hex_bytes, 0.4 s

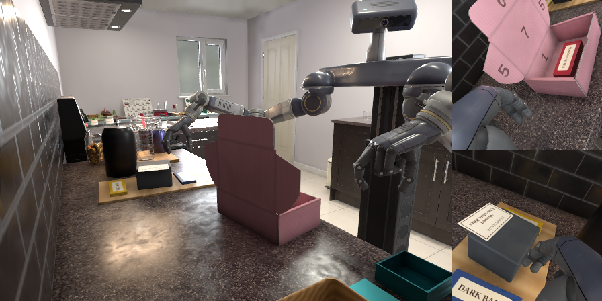R -189 235 1099, 11 94 -32, -92 -3 -40, 68, tips 16 5 125, 24 88 125, 7 88 125, -10 40 66, -22 39 59. L 316 199 551, -9 100 2, 99 9 -12, 62, tips 15 -8 124, 24 -85 125, 6 -85 125, -10 -40 66, -21 -39 59. Base. Camera 350, 0 22 98, 100 2 0

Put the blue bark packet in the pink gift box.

72D7FA9387E68E07FF4968008008008008008008008008008008008008008008008008008008008008005B5800800800800800800800800800800800800800800800800800800
